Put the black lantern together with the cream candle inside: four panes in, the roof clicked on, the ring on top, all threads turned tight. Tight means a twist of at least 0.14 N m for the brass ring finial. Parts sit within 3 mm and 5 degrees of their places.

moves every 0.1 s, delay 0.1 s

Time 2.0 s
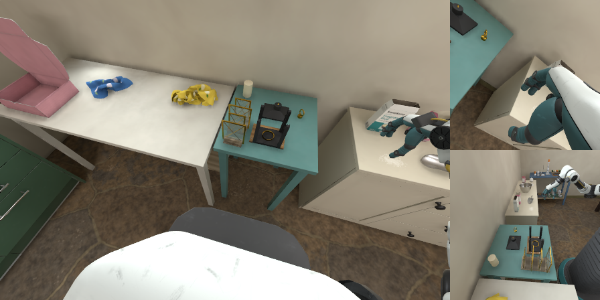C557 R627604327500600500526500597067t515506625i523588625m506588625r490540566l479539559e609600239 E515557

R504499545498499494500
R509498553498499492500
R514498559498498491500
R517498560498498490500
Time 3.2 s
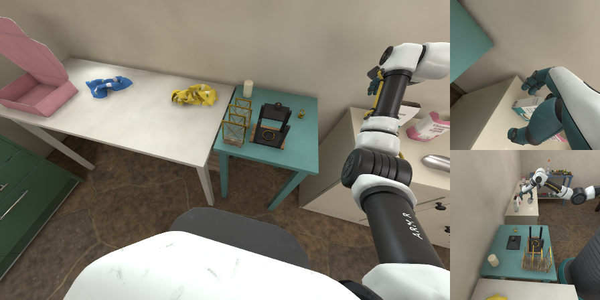C557 R640604372525597495520500598068t515506625i523588625m506588625r490540566l479539559e583585290 E515557

hold
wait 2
R498497499
hold
R498497498
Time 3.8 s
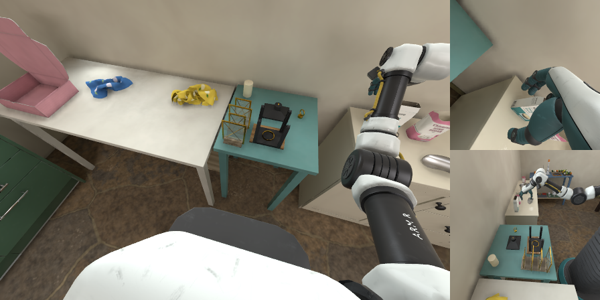C557 R640604372525597495520500598068t515506625i523588625m506588625r490540566l479539559e583585290 E515557

hold
hold
hold
B500500501
B501498507
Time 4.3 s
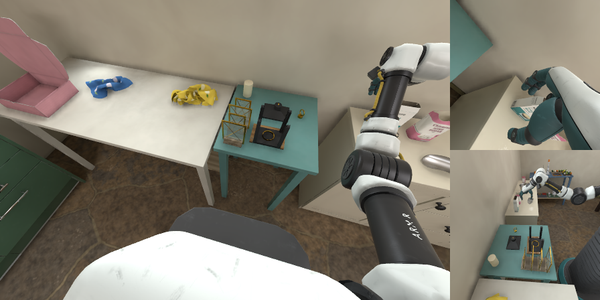C557 R640604372525597495520500598068t515506625i523588625m506588625r490540566l479539559e583585290 E515557

B503494517
B506490529
B509487541
B511484551
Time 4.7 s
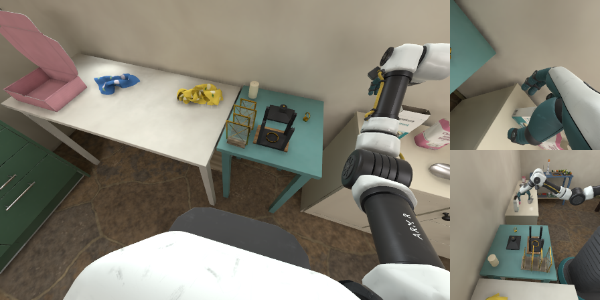C557 R640604372525597495520500598068t515506625i523588625m506588625r490540566l479539559e584585289 E515557

B512481561
B514479569
B516478574
B517476578
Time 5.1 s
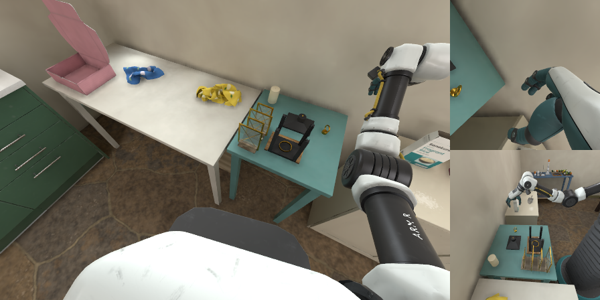C557 R640604372525597495520500598068t515506624i523588625m506588625r490540566l479539559e583585291 E515557

B517475581
B517475584
B517475582
B516476578
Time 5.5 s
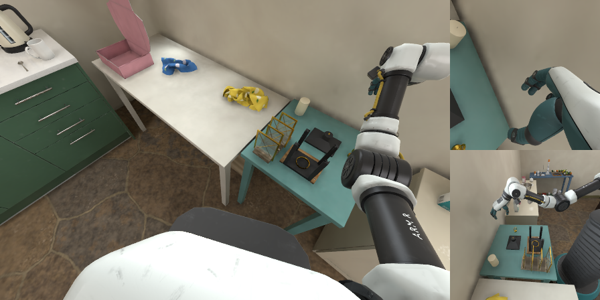C557 R639604372525597495520500598068t515506625i523588625m506588625r490540566l479539559e582585290 E515557

R497497499 B516477574
B514480566
B512482559
B510485551
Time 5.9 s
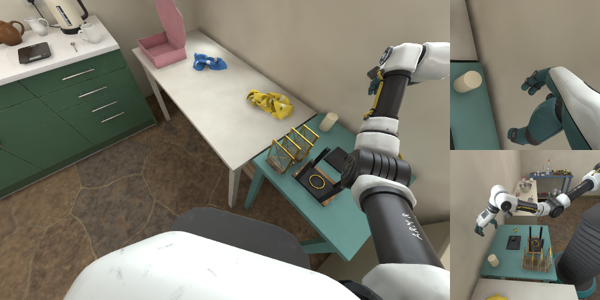C557 R639604372525597495520500598068t515506625i523588625m506588625r490540566l479539559e582585290 E515557

B508488539
B506491527
B503495516
hold
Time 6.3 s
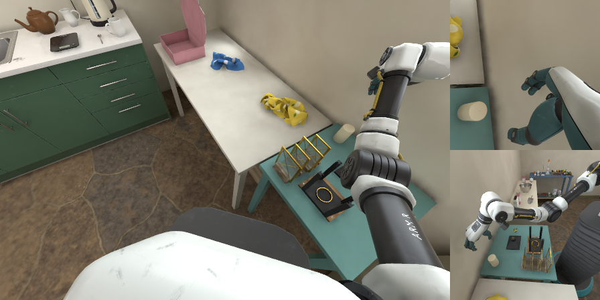C557 R639604372525597495520500598068t515506625i523588625m506588625r490540566l479539559e582586290 E515557

hold
hold
hold
hold
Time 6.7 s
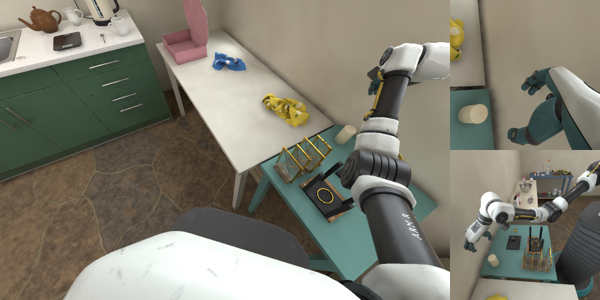C557 R640603372525597495520500598068t515506625i523588625m506588625r490540566l479539559e583585290 E515557

E499500
E486499
E460497
E426494
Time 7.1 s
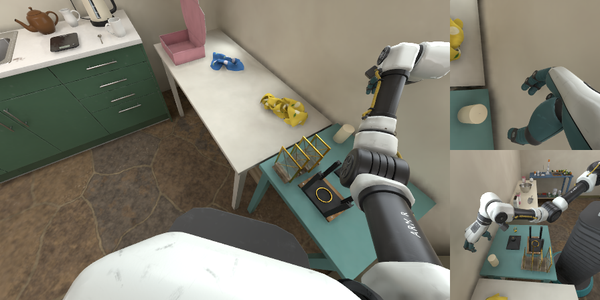C557 R633604379526597496515500599068t515506625i523588625m506588625r490540566l479539559e580585294 E512556

E393491
E368488
E355487
E355487
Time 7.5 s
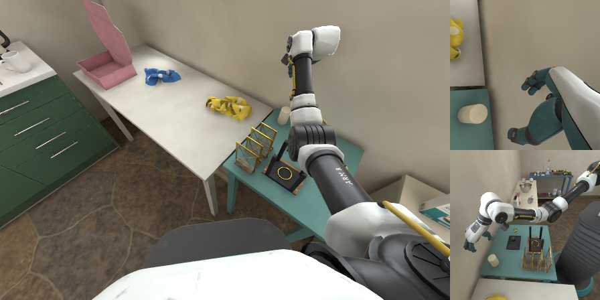C554 R534604425524597510459500591068t515506625i523588625m506588625r490540566l479539559e535586325 E480554

E369489
E396491
E432494
hold
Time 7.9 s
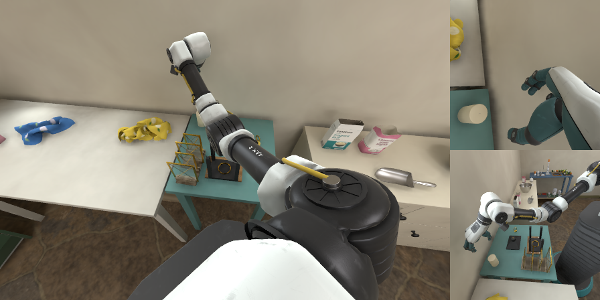C552 R455605421518597519427500568068t515506625i523588625m506588625r490540566l479539559e496587330 E456552

R500498498
hold
hold
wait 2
R500507498
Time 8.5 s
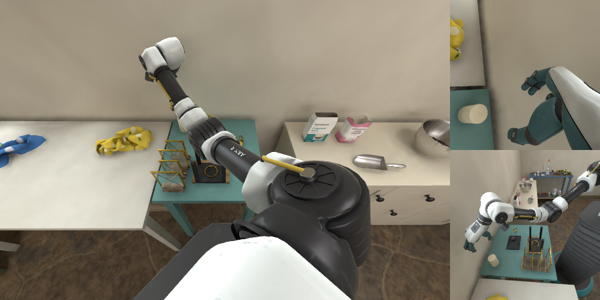C552 R446605419517597520423500564068t515506624i523588625m506588625r490540566l479539559e491587330 E453551

R500518499
R500532499
R499538500
R499545499
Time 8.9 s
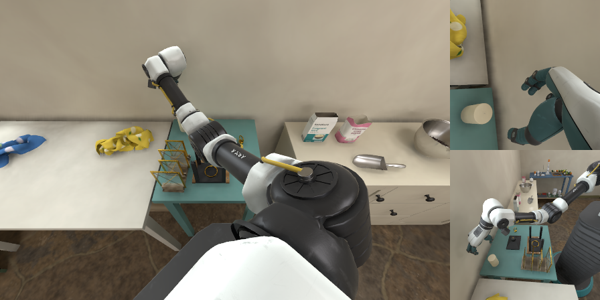C552 R446616419517597520423500564068t515506624i523588625m506588625r490540566l479539559e492591328 E453551

R499545500
R499543499
R499537499
R499529498
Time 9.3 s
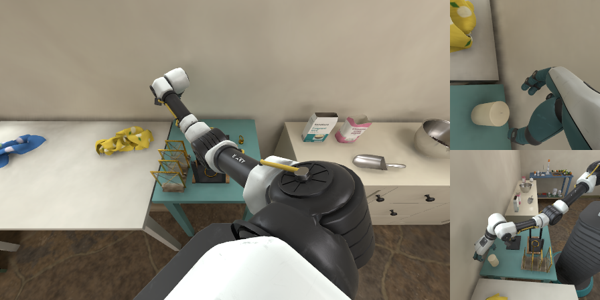C552 R445633419517597519423500564068t515506624i523588625m506588625r490540566l479539559e493595326 E453551

R500522499
R500512499500499500500
hold
hold
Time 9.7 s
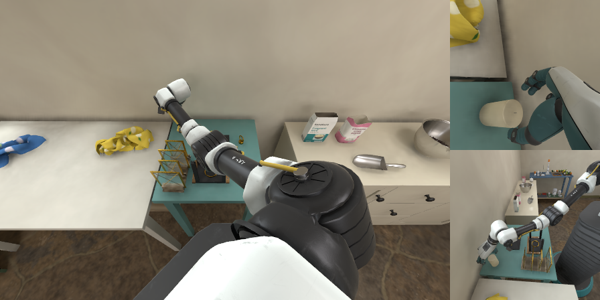C552 R445640419517597519423501564068t515506624i523588625m506588625r490540566l479539559e493595325 E453551

hold
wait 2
R504503499
R507508499
R507513499
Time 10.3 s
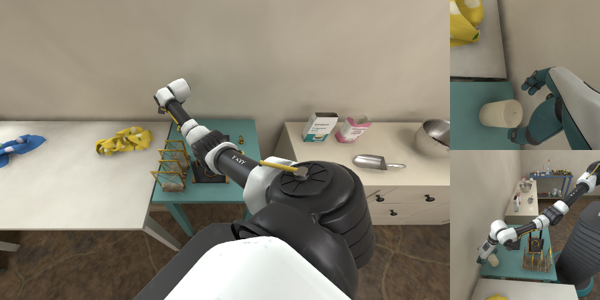C552 R446641420517597520423500564068t515506624i523588625m506588625r490540566l479539559e494596325 E453551

R503513499501500500500t500506500i500494500m500494500
R501514499t500512500i500488500m500488500
R500514498t500512500i500488500m500488500
R500512498t500510500i500490500m500490500
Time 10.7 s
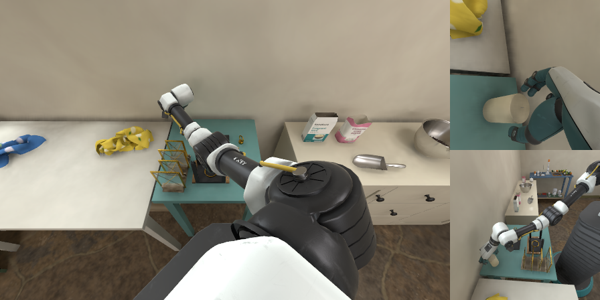C552 R447647420517597520423500564052t515513625i523580625m506580625r490540566l479539559e494597325 E453551

R500510498t500506499i500497500m500497499r500500499
R500506498t502519496i499492498m500493497r500500497l500501498
Rt504532491i499486497m500488495l500500497
Rt504533491i498484497m500487496r500500497l501500497
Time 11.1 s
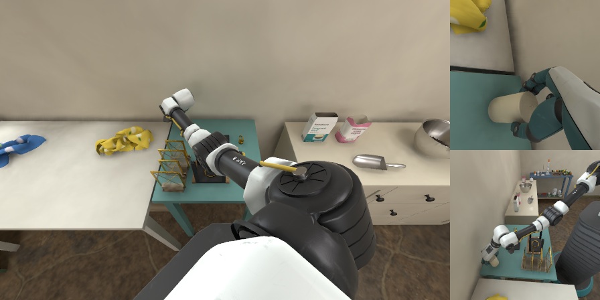C552 R447651420517596520423500564043t514518624i524576625m506575624r490540565l479539558e494597325 E453551

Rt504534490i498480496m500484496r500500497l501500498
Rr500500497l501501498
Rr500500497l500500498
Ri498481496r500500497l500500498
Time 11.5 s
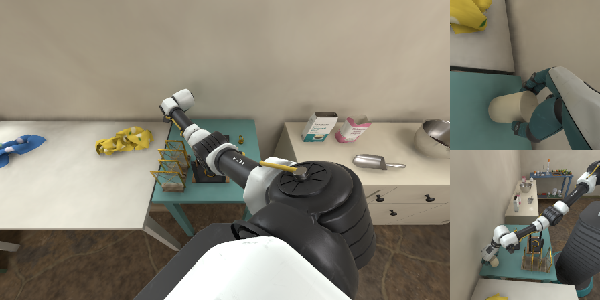C552 R447650420517596520423500564041t514518624i524576625m506574625r490540561l479540555e494596325 E453551

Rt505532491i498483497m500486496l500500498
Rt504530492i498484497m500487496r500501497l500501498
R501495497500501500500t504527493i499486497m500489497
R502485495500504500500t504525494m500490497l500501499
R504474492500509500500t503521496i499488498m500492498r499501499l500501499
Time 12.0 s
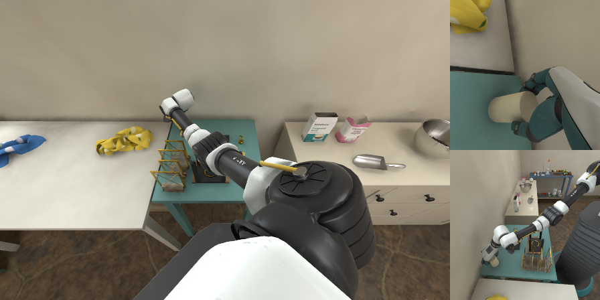C552 R447650420517597520423500564042t515518624i524576625m506574625r490541557l479540552e494598324 E453551

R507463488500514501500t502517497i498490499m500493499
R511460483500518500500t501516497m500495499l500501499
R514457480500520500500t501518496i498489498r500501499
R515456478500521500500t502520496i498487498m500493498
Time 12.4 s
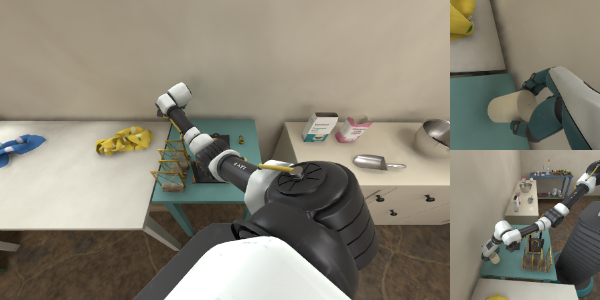C552 R450638415520597517437500578042t516518624i524577626m506573625r490542557l478542551e496603320 E453551

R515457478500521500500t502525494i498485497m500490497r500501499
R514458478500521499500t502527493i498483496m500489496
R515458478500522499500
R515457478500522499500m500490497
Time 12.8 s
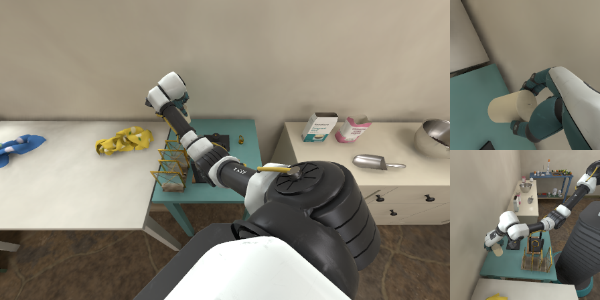C552 R457620406524597510464499593041t516518624i524576626m506573625r490543556l478542551e494605317 E453551

R515457478500521500500t502529492m500490497
R515459479500521499500
R514462480499521500500t502528492
R512466481499521499500t502527493i498484497
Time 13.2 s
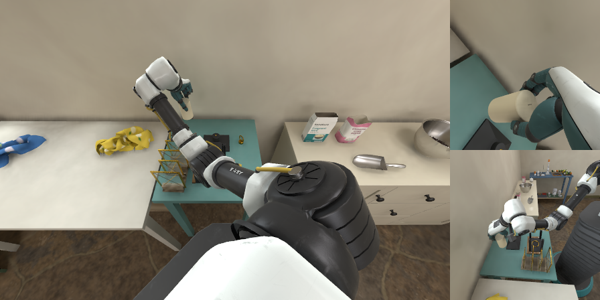C552 R462607399526597504488499599041t515519624i524576625m506573625r490543556l478542551e490602317 E453551

R511470484500521499500t502526494i498485497m500491498
R509477486500519499500t502525494
R508483488500515500500t502523494i498486497m500492497
R505490491499510500500t501522495m500492498
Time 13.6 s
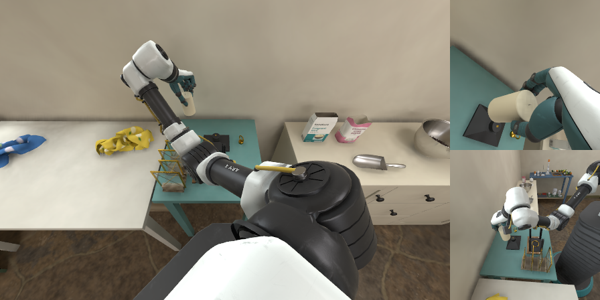C552 R466597393526597497515499599041t516519624i524576626m506573625r490543556l478542551e486598318 E453551

R503494495t501520496i499487498m500493498
R501497497t501523495i499486497m500492498
Ri499485497
hold
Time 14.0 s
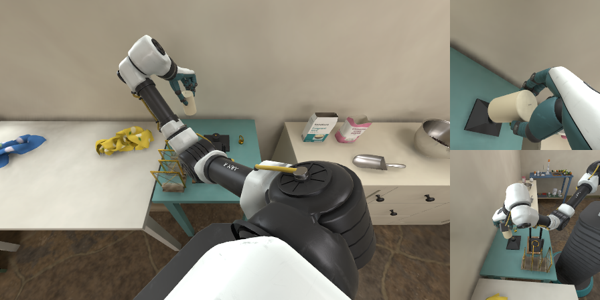C552 R467596391526597494521500598041t515518624i524576625m506573625r490543556l478542551e485597318 E453551

Rt502524494
B493499504
B482498510
Rt503525494m500491497 B468496517
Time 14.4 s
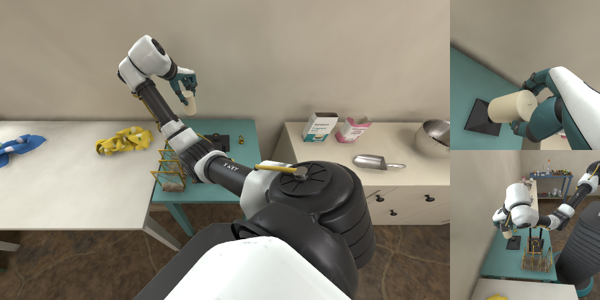C552 R468597391526596494521500598041t515518624i525576625m506573625r490543556l478542551e487597316 E453551

Rt503526494i497484497m500490497 B456494522
B445492527
B439491531
B435490534
